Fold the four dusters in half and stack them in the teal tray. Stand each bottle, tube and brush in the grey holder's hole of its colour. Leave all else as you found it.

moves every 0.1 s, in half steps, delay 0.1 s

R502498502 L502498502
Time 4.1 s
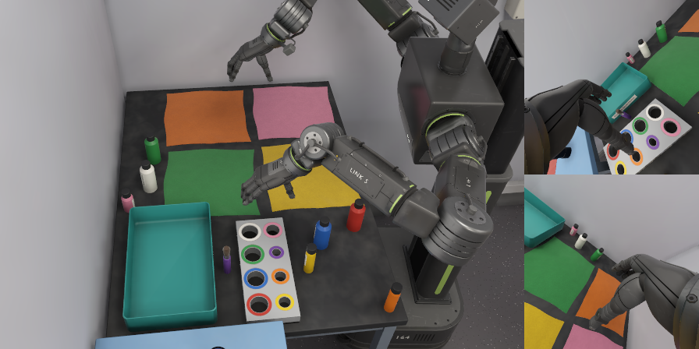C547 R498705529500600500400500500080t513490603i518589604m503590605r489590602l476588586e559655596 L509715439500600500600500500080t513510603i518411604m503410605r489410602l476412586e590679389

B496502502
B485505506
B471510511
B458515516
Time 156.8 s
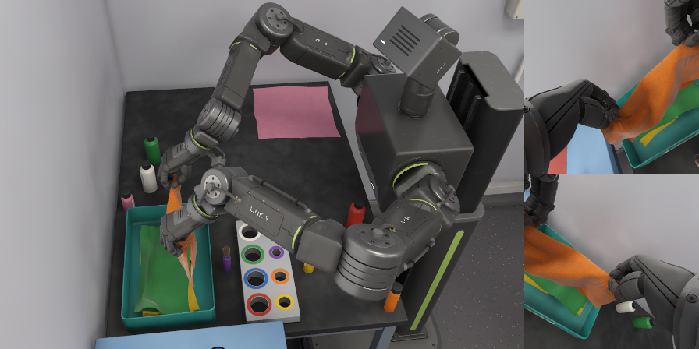C547 R459721449501600501401501488000t516551596i518558605m504557604r490553602l476554592e508665523 L464721410500600500599500512000t516458600i519448606m504455604r489459602l476456592e547669365

R510544501 L510544501e494512498
R512542503 L512544503
R514542503 L514542503
R516542503 L516542503
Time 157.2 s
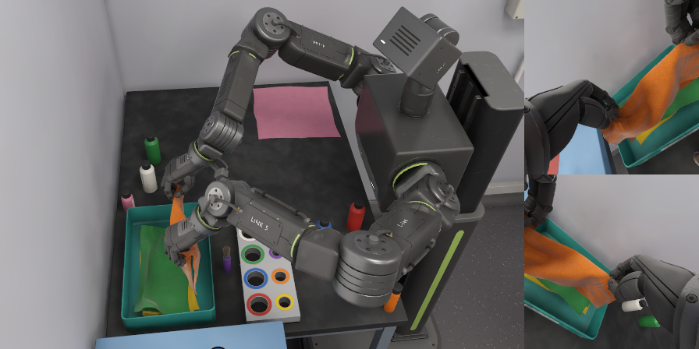C547 R461729448500600500401500489000t516551596i518558605m504557604r490553602l476554592e507667522 L465729410500600500599500512000t516458600i519448606m504455604r489459602l476456592e546671364

R518542503 L518540503
R520536505 L520536505
R518530505 L518530505
R514522505 L514522505
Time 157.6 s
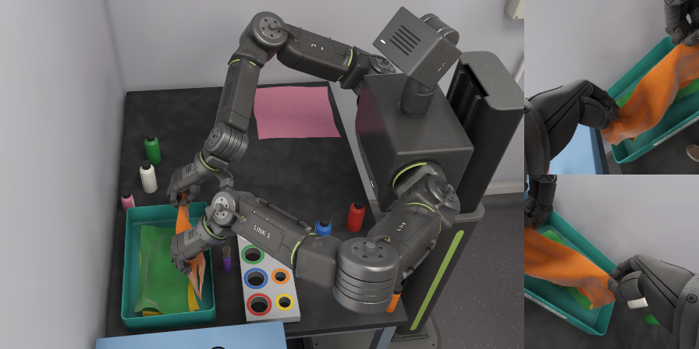C547 R463736448500600500401500488000t516551596i518558605m504557604r490553602l476554592e506670522 L468736410500600500599500512000t516458600i519448606m504455604r489459602l476456592e546674363

R510514505 L510514503
R506508502
hold
hold
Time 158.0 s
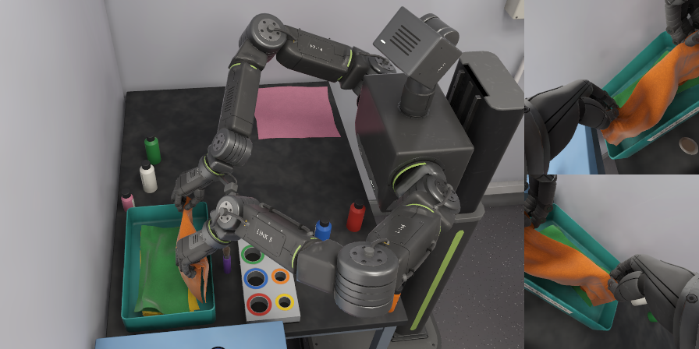C547 R465740449500600500401500488000t516551596i518558605m504557604r490553602l476554592e506671522 L470740410500600500599500512000t516458600i519448606m504455604r489459602l476456592e546676362

hold
hold
hold
hold
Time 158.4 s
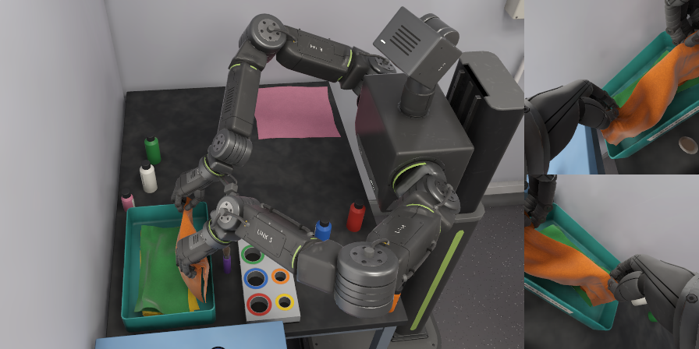C547 R465740449500600500401500488000t516551596i518558605m504557604r490553602l476554592e506671522 L470740410500600500599500512000t516458600i519448606m504455604r489459602l476456592e546676362

hold
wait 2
L500500502
R500500502 L498500502
R496500502 L496502502
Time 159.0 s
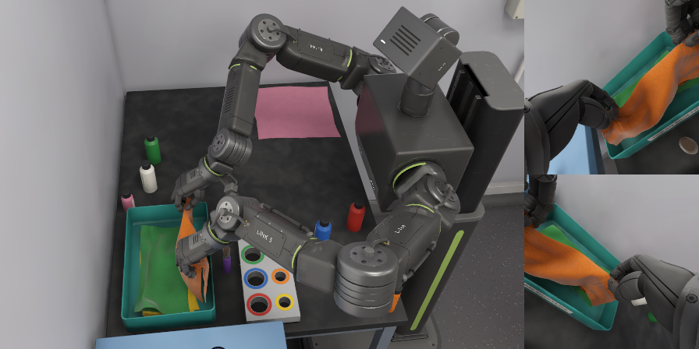C547 R465740449500600500401500488000t516551596i518558605m504557604r490553602l476554592e506671522 L470740410500600500599500512000t516458600i519448606m504455604r489459602l476456592e546676362

R492502502 L492502502
R488504501 L488504501
R486508501500498498500 L486506499
R482510499 L482510499500502500500
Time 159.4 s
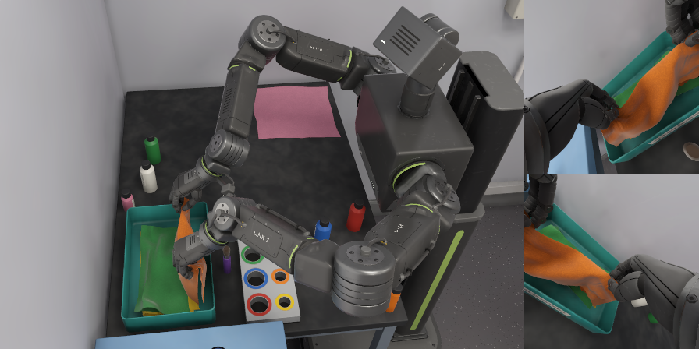C547 R463741449500600500401500488000t516551596i518558605m504557604r490553602l476554592e505672522 L468741410500600500599500512000t516458600i519448606m504455604r489459602l476456592e545676363

R478512499 L478510499e483502513
R476512499 L476512499
R474514499498500502500 L474514499500500502500
R474514499498500504500 L474516501
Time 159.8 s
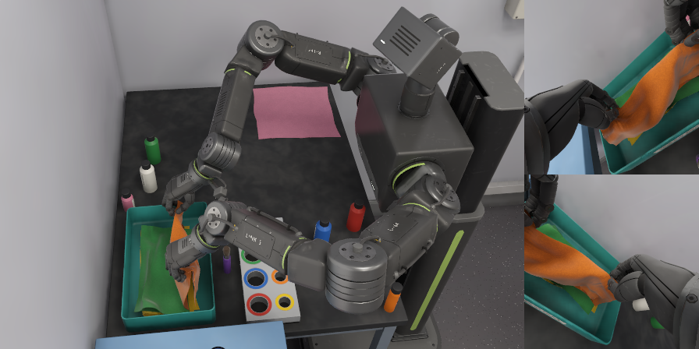C547 R459743448501600500401501488000t516551596i518558605m504557604r490553602l476554592e504674521 L464743409500600500599500511000t516458600i519448606m504455604r489459602l476456592e543677364

R474516499 L474516499500500504500
R474516501500500504500 L474516499
R474518499500500504500 L474516499498500506500
R474518499500500506500 L474516499
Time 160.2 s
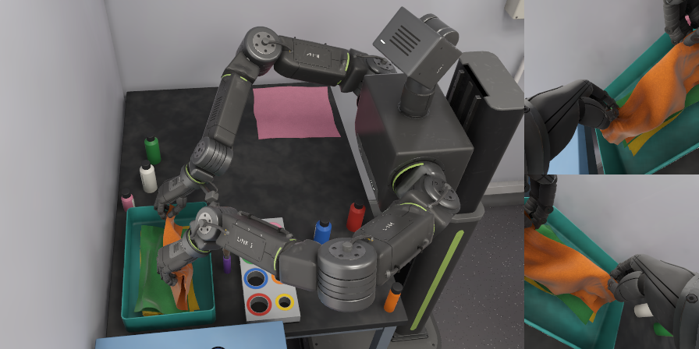C547 R454746448499600500401499488000t516551596i518558605m504556604r490553602l476554592e503677519 L459746409499600500599501511000t516458600i519448606m504455604r489459602l476456592e540679366

R476518499 L476518499500500506500
R476520499498500506500 L478518499
R478520499 L478520499500500506500
R478520499500500504500e492536492 L478522499
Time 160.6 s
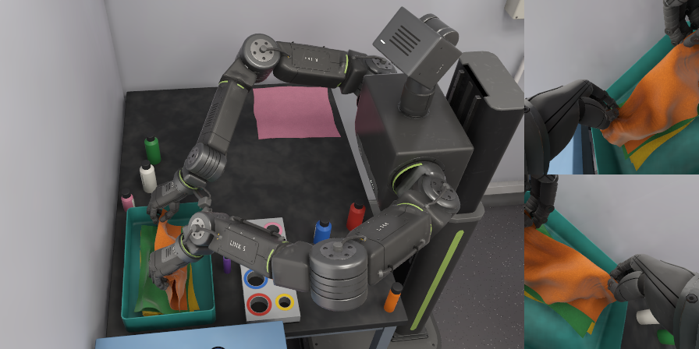C547 R449750447496600499401496488000t516551596i518558605m504556604r490553602l476554592e503681517 L454750408496600500599504511000t516458600i519448606m504455604r489459602l476456592e537681368

R478522501500500504500e492538494 L478522499498500506500
R478522499500500506500 L478522501
R480524501 L480522501500500506500
R482524499498500506500 L482524499500500506500e486530507
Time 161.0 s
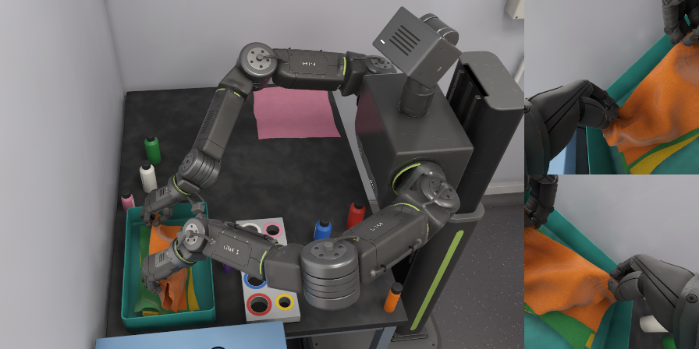C547 R445754446494600499401494488000t516551596i518558605m504556604r490553602l476554592e502686516 L449754408494600499599506511000t516458600i519448606m504455604r489459602l476456592e534684370

R484524499498500506500 L484524499500500506500e488532505
R484524499500500506500 L484524499500500506500e488534505
R488524499500500506500 L486522501500500506500e490524507
R490522501500500506500 L490522499500500506500
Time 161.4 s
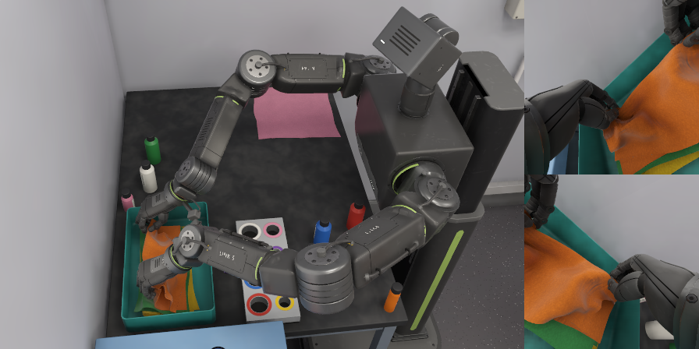C547 R442758446491600499401491488000t516551596i518558605m504556604r490553602l476554592e501690514 L446758407491600499599509511000t516458600i519448606m504455604r489459602l476456592e532689371

R492520502498500506500 L492518502
R494516502 L494514502500500504500
R496512502500500504500e498524498 L496512502500500504500
R498508502e498526502 L498508500
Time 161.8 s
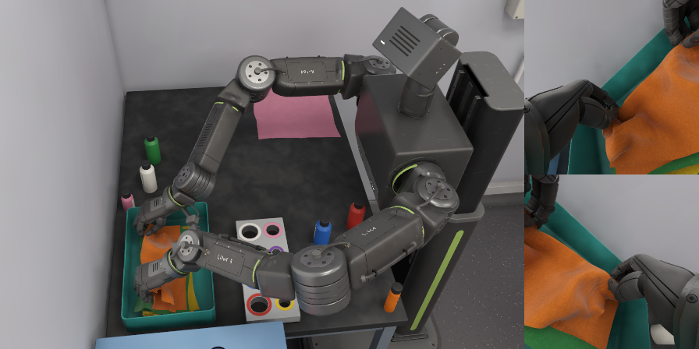C547 R440762446489599498401488488000t516551596i518558605m504556604r490553602l476554592e501693513 L444762407488599499599512511000t516458600i519448606m504455604r489459602l476456592e531691372

Re498524504 L500504500
hold
R502500502 L502500502
hold
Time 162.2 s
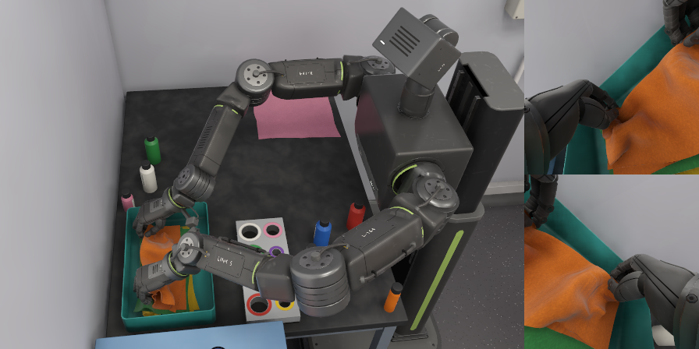C547 R439763446488599499402488488000t516551596i518558605m504556604r490553602l476554592e501696513 L444763407487599499599513511000t516458600i519448606m504455604r489459602l476456592e531693372

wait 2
R504500502 L504498502498498500500m500508496
Rt499502499i499484495m500495498r500502500l500502500 L506498502t500487492i498517493m500503498r500495500l499496501
R506500504498502500500t497483507i500494499m500501500r500506500l500506500 Lt498507502i499502498m500492501r500490500l499488501
R506498502t497469509i500501500m500504501r500508500l500508500 L506498502t497522504i499493499m500487501r500483500l500485500
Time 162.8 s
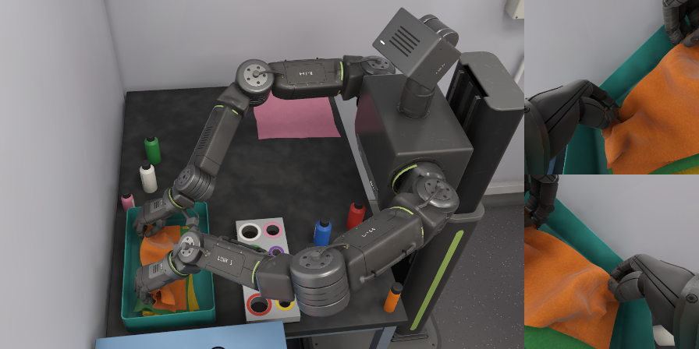C547 R439763446488599499402488488000t516549596i518558605m503556604r490554602l476555592e501696513 L444763407487599498598513512000t516458600i519448606m503455604r489456602l476454592e531693372

R506498502t497468507i500504500m500505501 Lt497525504i499491499m500486501
R504498502500500502500t499480503 Lt498520502m500490500r500491500l501493499
Rt500493500 Lt499508501m500496500l501495500
Rt500499500 Lt500501500i500499500
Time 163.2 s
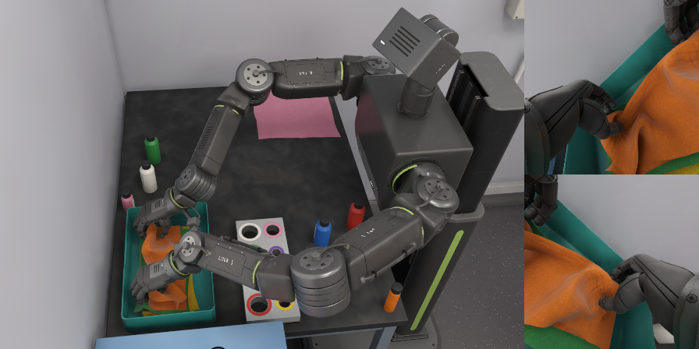C547 R440763446487599498402487489030t512518605i518560605m503561605r489561602l476562592e501696514 L444763407487599498598513512030t513482604i517440605m504440605r489440602l476440592e531693372

hold
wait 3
R502492502500500498500 L502492502
R502484502 L502484500
R502470504500500496500 L502470498500500498500
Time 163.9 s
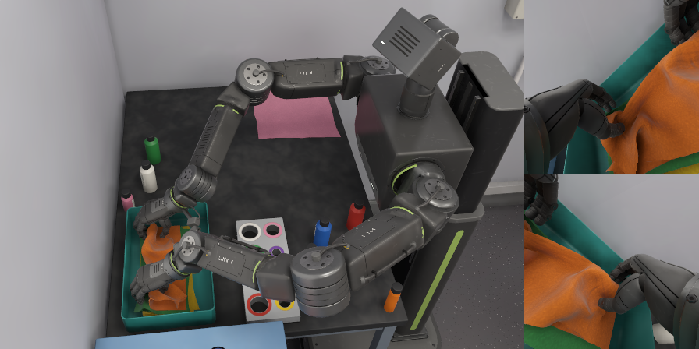C547 R440763446488599498401487489030t513518605i518560605m503561605r489561602l476562592e501696514 L444763407487599498598513512030t513482604i518439605m503440605r489439602l477437592e531693372

R502458504500500496500 L504458498500500496500
R502448504500500494500 L504450500502500494500
R504444506500500494500 L506444502502500494500
R510442507500500492500 L512444503500500492500e508464500
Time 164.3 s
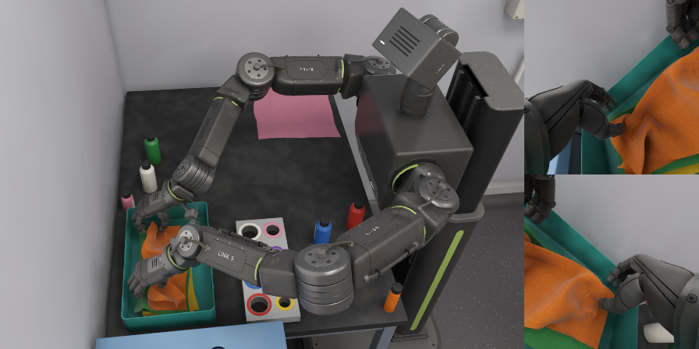C547 R440756446490600499401490489030t513518605i518560605m503561605r489561602l476562592e501693515 L445756407490599499599510512030t513482604i518439605m503440605r489439602l477437592e532689371

R518444507502500492500 L518444503500500492500
R526446505502498492500 L526446503500500492500
R532448504502500492500 L532448504500500492500
R536450504500500492500 L536450506500500492500
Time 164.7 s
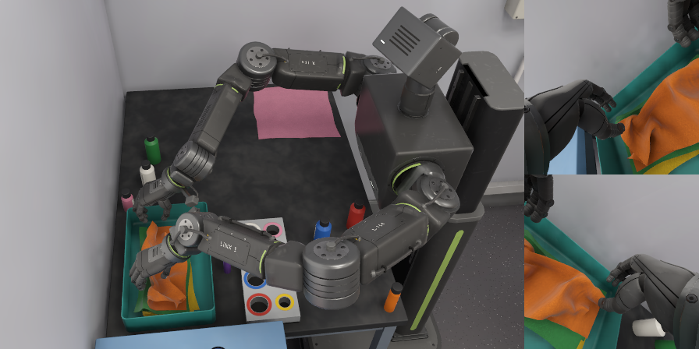C547 R443746447495600499401495488030t513518605i518560605m503561605r489561602l476562592e501687517 L448746407494600500599506512030t513482604i518439605m503440605r489439602l477437592e535683370

R536454506500500492500 L536454508500500492500
R530464506500500492500 L530464506500500492500
R522478503 L522476505500500494500
R512488503 L512488505
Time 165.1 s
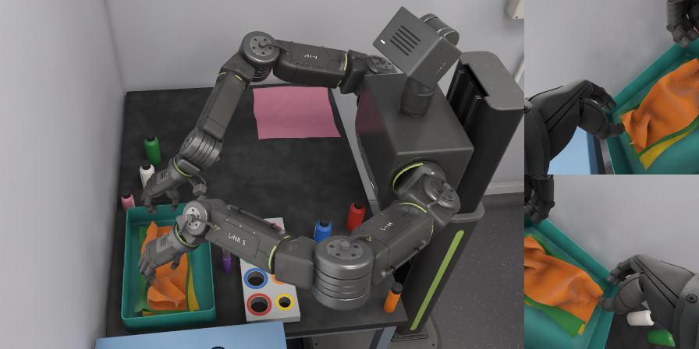C547 R449739447499600500401499488030t513518605i518560605m503561605r489561602l476562592e502681520 L454739408498600500599502512030t513482604i518439605m503440605r489439602l477437592e538679368

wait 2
L502498502
hold
Rt500498500i500503500m500503500r500503500l501503500 Li500499500
R498500502t500497500 L500500500i500501500
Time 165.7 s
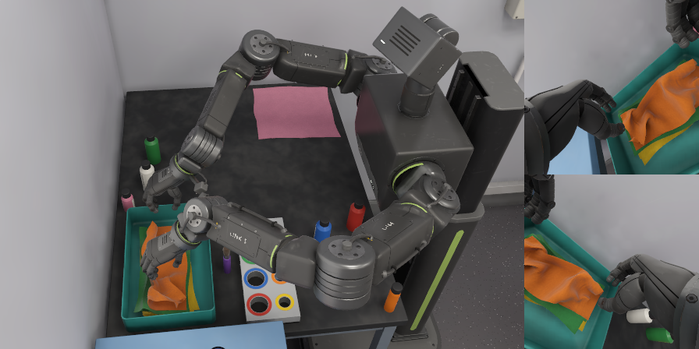C547 R450738447500600500401500488030t513518605i518561605m503561605r489561602l476563592e503681520 L454738408499600500599500512030t513482604i518439605m503440605r489439602l477437592e539679367

R494504500500500502500 L496504500
R486510499500500506500l500501500 L490510501500500504500
R478516497498500508500 L484516501
R472524495497500510500 L478522501498500506500
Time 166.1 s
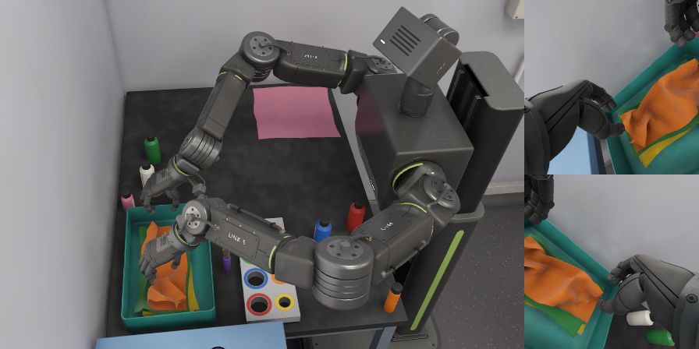C547 R448739447498600500401498488036t512515604i518563605m503564605r489564602l477565592e502681519 L453739408499600500599501512029t513482604i517440605m503440605r489439602l477437592e538679368

R468528494497500512500 L474528499498500508500
R468534494499500512500 L474532501498500508500e479514517
R470536496499500512500 L476534499500500508500
R476536497499500510500 L482536501500500506500
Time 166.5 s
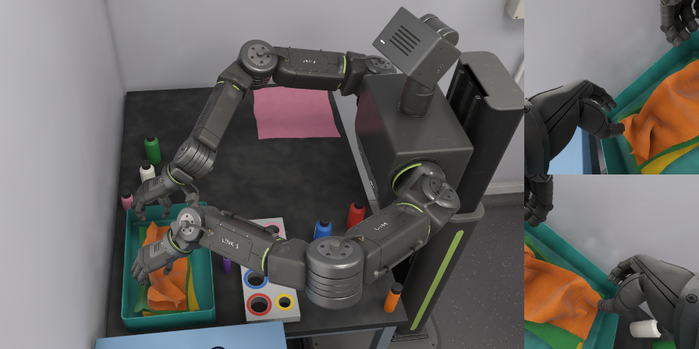C547 R442745446492600499401492488036t512515604i518563605m503564605r489564602l477566592e502685517 L448745407495600499599505512029t513482604i517440605m503440605r489439602l477437592e536682369

R482538497 L486538499
R488538499498500504500 L492540502
R492542500 L494540502500500502500
R496542502 L498542502
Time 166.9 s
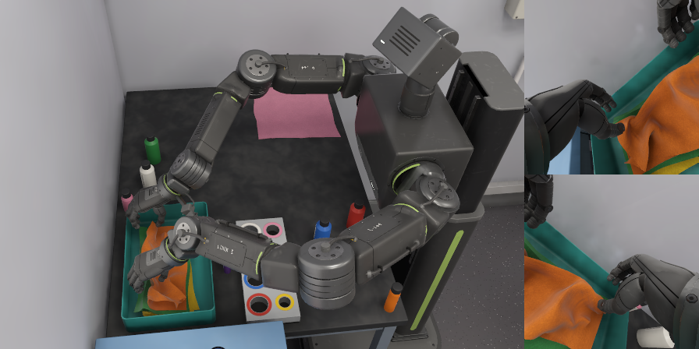C547 R438752445489599499401489488036t512515604i518563605m503564605r489564602l477566592e501690514 L445752407493600499599507512029t513482604i517440605m503440605r489439602l477437592e533685371

R498544502 L500542502
R500540502 L500542502
R502536502 L500536502
R502526502 L502526502
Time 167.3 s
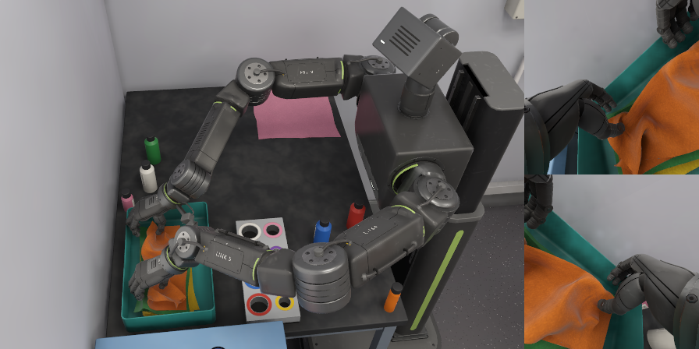C547 R437759445489599498401488488036t512515604i518563605m503564605r489564602l477566592e501695512 L445760407493600499599508512029t513482604i517440605m503440605r489439602l477437592e532690372

R502518502 L502516502
R502508502
hold
hold
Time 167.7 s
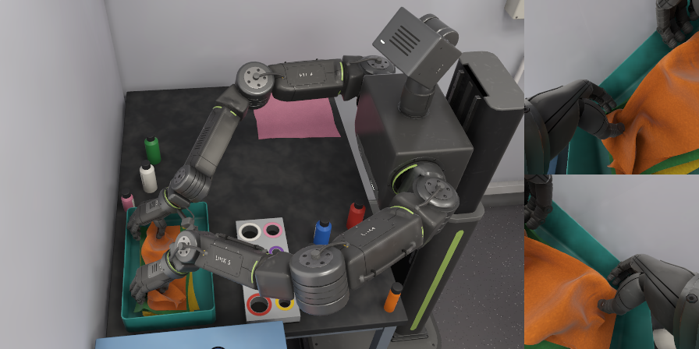C547 R437763445489599498401488488036t512515604i518563605m503564605r489564602l477566592e501697512 L445763407492600499599508512029t513482604i517440605m503440605r489439602l477437592e531692372

hold
R502500502t500505500i500495500m500495500r500495500l500495500 L502502500t500496500i500504500m500505500r500506500l500504500e496498506
R502504502 L502506500
Rt500505500i500495500m500495500r500495500l500495500 Lt500496500i500504500m500505500r500506500l500504500
Rt500505500i500495500m500495500r500495500l500495500 Lt500497500i500504500m500505500r500506500l500505500
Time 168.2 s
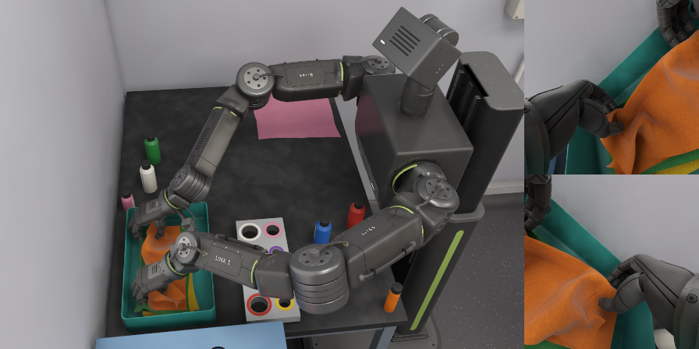C547 R437763445488599498401488488028t513519605i518559605m503559605r489560602l477561592e501697512 L445763407492600499599508512022t513479604i517443605m504444605r489445602l477441592e531692372

Rt500504500i500495500m500495500r500495500l500495500 Lt500497500i500504500m500505500r500506500l500505500
Rt500504500i500495500m500495500r500495500l500495500 Lt500497500i500504500m500505500r500506500l500506500
Rt500504500i500495500m500495500r500495500l500495500 Lt500496500i500504500m500505500r500506500l500506500
Rt500504500i500495500m500495500r500495500l500495500 Lt500496500i500504500m500505500r500506500l500506500
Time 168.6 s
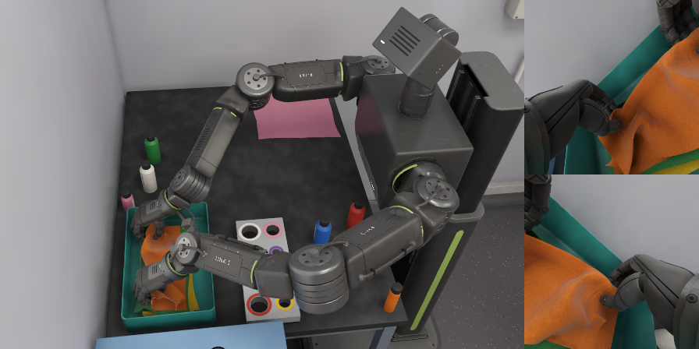C547 R437763445488599498401488488017t513524605i518553605m503553605r489554602l477555592e501698512 L445764407492600499599508512013t513475604i517448605m504450605r489452603l477447592e531692372

Rt500505500i500494500m500495500r500495500l500495500 Lt500496500i500504500m500505500r501506499l500506500
Rt500505500i500494500m500495500r500495500l500495500 Lt500496500i500504500m500505500r501507499l500506500
Rt500505500i500494500m500495500r500495500l500495500 Lt500496500i500505500m500505500l500506500
Rt500505500i500494500m500495500r500495500l500495500 Lt500496500i500505500m500505500r500503500l501506499
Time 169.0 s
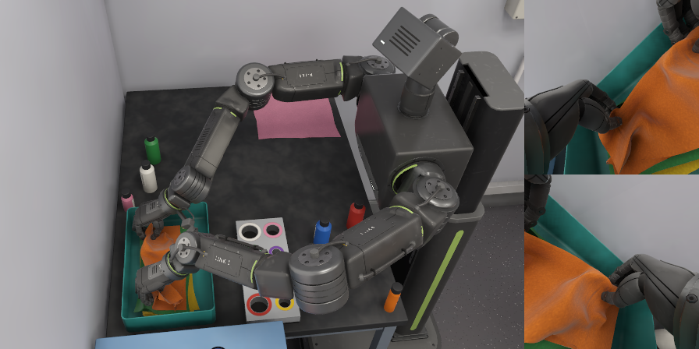C547 R437763445488599498401488488005t513529605i518546606m503547605r489547602l477549592e501698512 L445764407492600499599508512003t513471604i517453605m503456606r490460602l476455592e531692372

Rt500505500i500494499m500495500r500495500l500495500 Lt499495500i500505500m500506500
Rt500506500i500494498m500494500r500495500l500494500 Lt499494500i500505499m500505499
Rt500505499m500494499r500495500 Lt500493499i500506498l500501500
Rt501519493i498489496m500495497 Lt501488496i499506498m501505497
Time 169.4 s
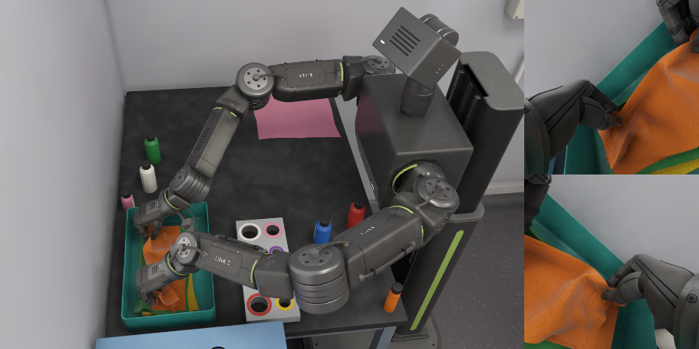C547 R437763445488599498401488488000t513529606i518543606m503542607r489541602l476542592e501698512 L445764407492600499599508512000t512470606i518457606m503459607r490462602l477460591e531692372

Rt504533484i497482491m501491494 Lt503474488i498514494m501509494
Rt506542475i497476487m501489493 Lt505463479i498521490m501513493
Lt506461476i497522488m502514492
hold
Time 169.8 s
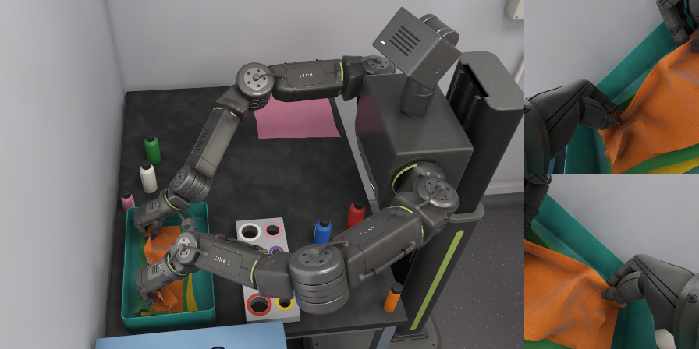C547 R437763445488599498401488488000t513531606i518542605m505542606r489539602l476540592e501698512 L445764407492600499599508512000t512468605i519458605m503460606r490462602l477460592e531692372

Lt506462477
Li497522488
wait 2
R502494502 L502494502
R504488502 L502488502
R508478502500500498500 L504478502500500498500
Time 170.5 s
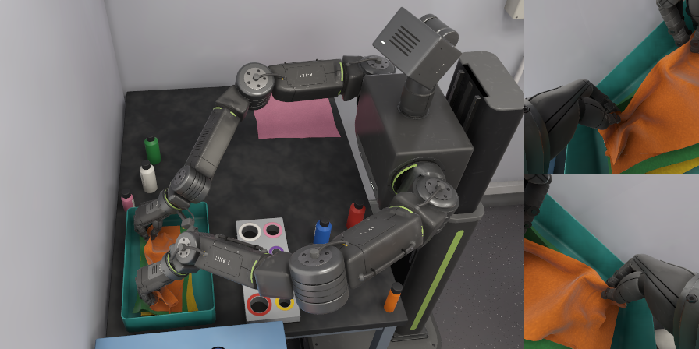C547 R437763445488599498401488488000t513531606i518542605m506542606r489539602l476540592e501698512 L445763407492600499599508512000t512467605i518457606m503460606r490462602l477460592e531692372

R510470503500500496500 L506470504
R512464503502500494500 L506464504500500496500
R512464503502500494500 L504462504
R510464505500500494500 L504462502500500496500
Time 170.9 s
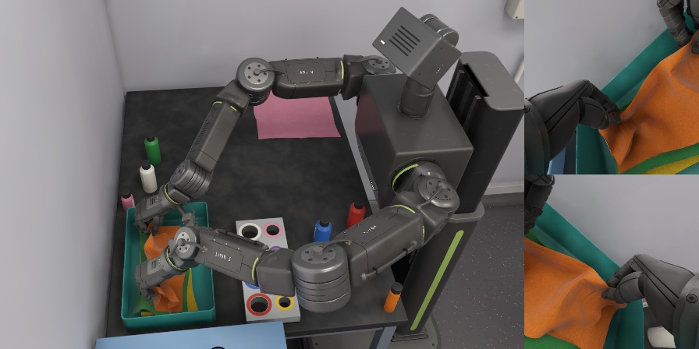C547 R439758445491600499401491488000t513531606i518542605m506542606r489539602l476540592e501695513 L445758407494600499599506512000t512467605i518457606m503460606r490462602l477460591e531690372

R510466505500500494500 L504464502
R510472505 L504470502
R508478502500500496500 L504478502500500498500
hold
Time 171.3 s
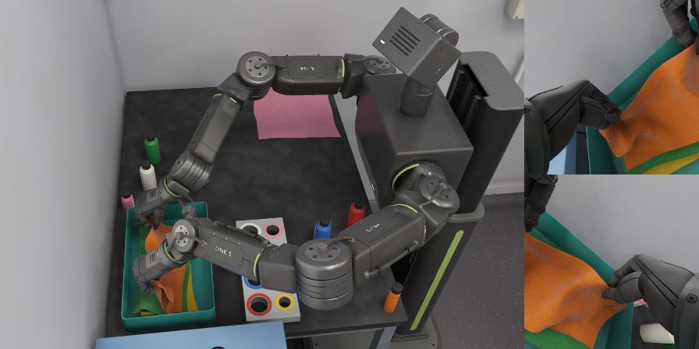C547 R440753445494600500401494488000t513531606i518542605m506542606r489539602l476540592e501691514 L446753407495600499599505512000t512467605i518457606m503460607r490462602l477460591e532687372

hold
R502498502
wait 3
R504496502 L502496502
R504492502 L504492502e498494504
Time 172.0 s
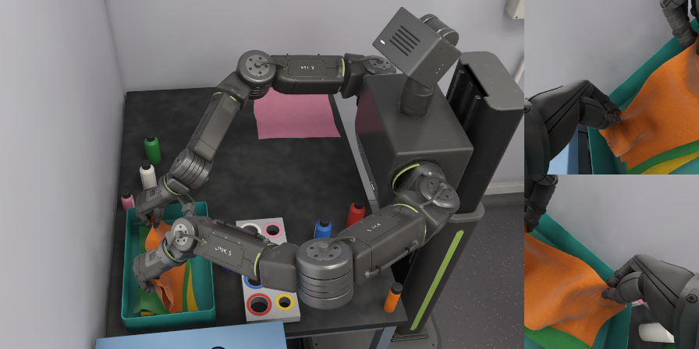C547 R440752445495600499401495488000t513531606i518542605m506542606r489539602l476540592e501691514 L446752407496600499599504512000t512466605i518457606m503460607r490462602l477460591e532686372

R506488504500500498500 L506486502e500492502
R508482504 L508482502500500498500e502488502
R512476507500500496500 L510478501
R516470507500500496500 L514472503500500496500
